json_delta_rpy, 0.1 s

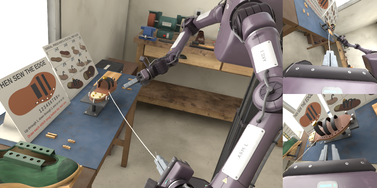R 510 -33 125, 72 46 -52, 13 -82 -56, 12. L 264 508 168, 45 -88 -18, -33 -35 88, 1. Base. Camera 269 1064 646, 13 -89 -44, -97 -21 14

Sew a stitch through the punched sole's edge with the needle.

{"right": {"position": {"x": 1.2, "y": -0.5, "z": -3.1}, "rotation": {"roll": -3.0, "pitch": -2.6, "yaw": -0.2}}, "left": {"position": {"x": -4.1, "y": 7.3, "z": -1.1}, "grip": 0.00}}
